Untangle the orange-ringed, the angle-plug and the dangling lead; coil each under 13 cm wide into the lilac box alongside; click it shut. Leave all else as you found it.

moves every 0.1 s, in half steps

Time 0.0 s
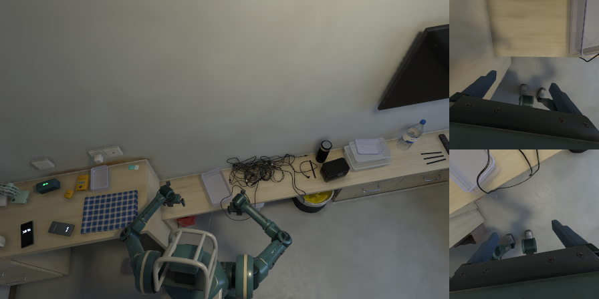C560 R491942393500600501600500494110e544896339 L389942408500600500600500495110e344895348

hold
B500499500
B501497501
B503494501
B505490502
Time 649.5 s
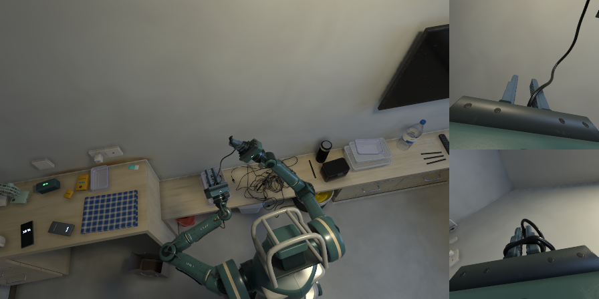C560 R486776419422438514563425520009e575865393 L458816406467466588571552547026e414845316

R484540566492530482500 L495498495496486507500
R483562578490534473500 L495500497495484511500e506490516
R483594595488540456500 L495498497492478517500
R485628595487542441500 L493496494489476522500
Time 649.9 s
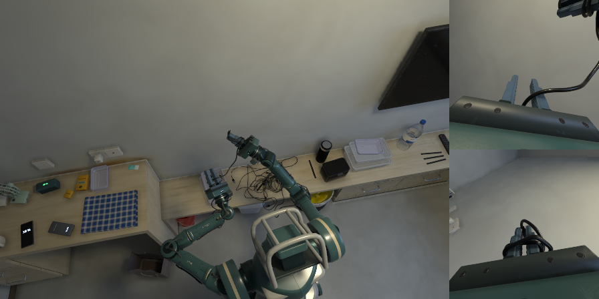C560 R483786432418453533553416512009e569870389 L457816405461466585563558552026e415844319

R491648578487536433500e508512494 L497496495488478524500
R498662553488524429500e527508500 L497496495488482524500
R505664524489512427500e541500510 L499496498488486524500
R512666495487500425500e551496512 L502496500486492523500
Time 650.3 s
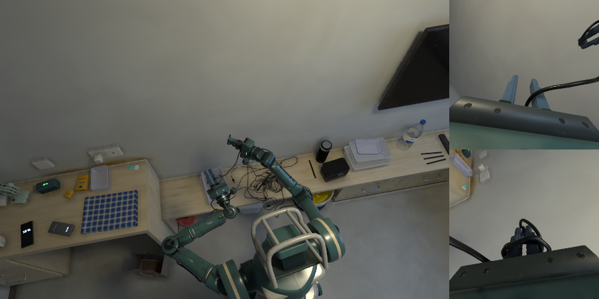C560 R481821447416503554505401513009e574872388 L456815404454466582541573554026e416841322

R516662467487486425500e551492512 L505496503486496523500
R523652440484474428500e549490510 L506496501488500524500
R529640414483464434500e544494506 L507498504489506522500
R533622389481454442500 L509498504491510520500
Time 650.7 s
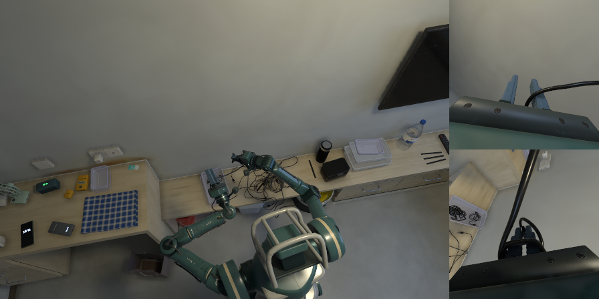C560 R486853436423550539454414519009e584871390 L457814405460466585528584547026e414837320

R535602371477444451500 L511498505492514517500
R539576355474438461500 L513496505495518513500
R542550343472432471500 L513498507498522510500
R532526374478444482500 L509498504499518506500
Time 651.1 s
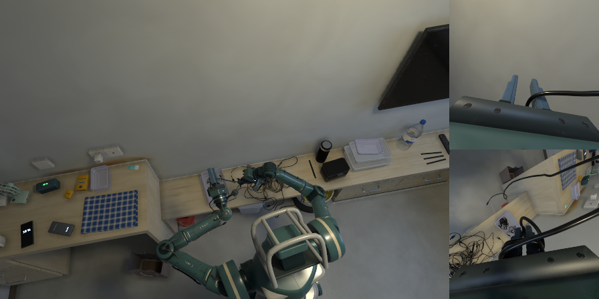C560 R494870407434575498425434506009e590871390 L460814406474466590524588540026e411835315

R516510434487470493500
hold
L500498502500502500500
hold
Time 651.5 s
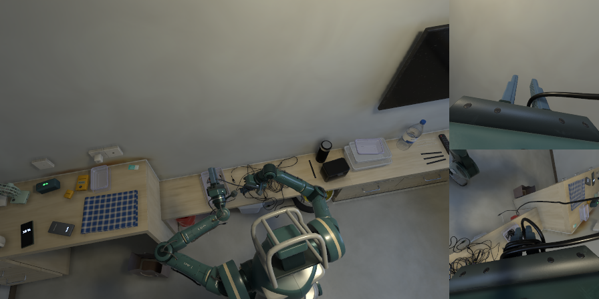C560 R496872399438577485422437499009e590871390 L461814406478466591524589539026e411835313

R500498500500500502500
hold
R500500500
hold
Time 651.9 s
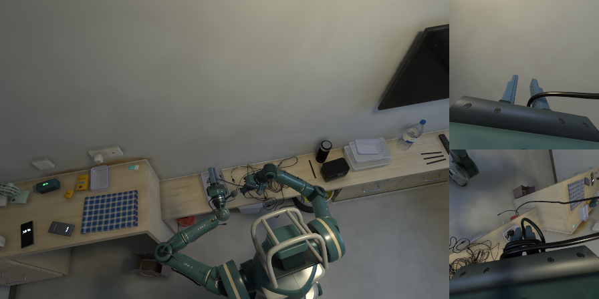C560 R496872399438577485422437500009e590871390 L460814406478466591524589539026e411835313

hold
R508494459491482502500e498512493 L501500502500506498500
R523482395476456505500e495518488 L507500504501518496500
R533458354467440510500e492522484 L511500505500526492500
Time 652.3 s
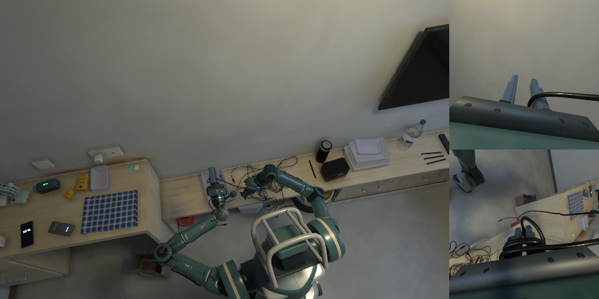C560 R498870389440574471424436494009e590873389 L461814407483466592528588538026e410835312

R535432348462438520500 L512500503501530486500
R529408363458442529500 L509502504500530482500
R526384377456448539500 L507504506501528478500e491504477
R518364401455458549500 L505502503500526475500
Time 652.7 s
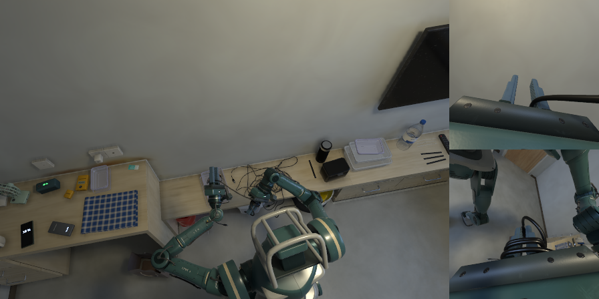C560 R503852360448550430442420486009e584877385 L463814407498466594545583532026e408836307

R511348422454468555500 L505504503500522473500
R503338451453482559500 L503504503498518473500
R497330479452494562500 L501504502498514473500
R490328508453506565500 L498504501498510473500
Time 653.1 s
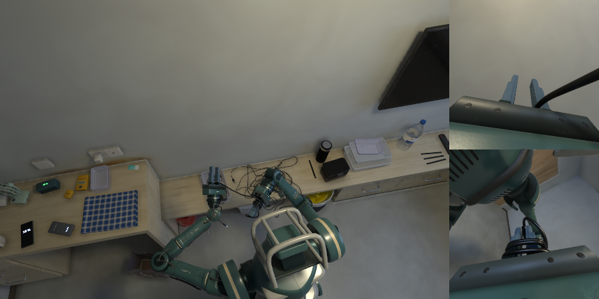C560 R505820349450503414480402508009e571881380 L464815408503466594564573524026e407838305

R481332535454518563500 L496504501500504473500
R476344564457530558500 L492504500500500473500
R472354590459540552500 L492504500500496473500
R467374611461552544500 L490504500501490478500e508510516
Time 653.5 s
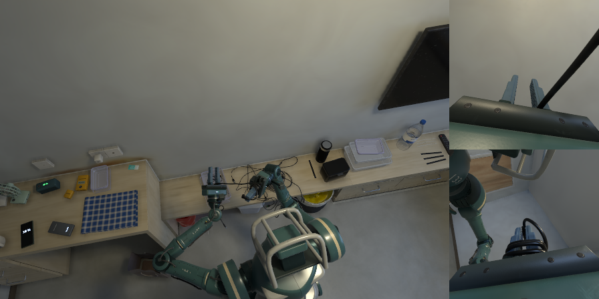C560 R500788361444457429524410536009e555879375 L462816408497466594577559524026e409842306

R462394631462560536500 L488504499503486480500
R462422649465568526500e480482505 L486504497502484484500
R460450659468570515500 L487504495500480490500
R472472625478556507500 L491500496501484494500
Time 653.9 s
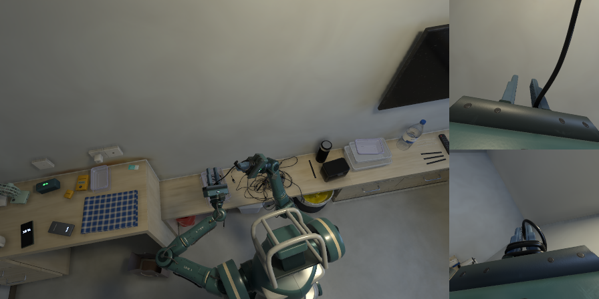C560 R493773385434434465554425538009e550875376 L460816407484466593581550532026e411844311

R487486563489530503500 L497498497
hold
hold
L500500500500500500500
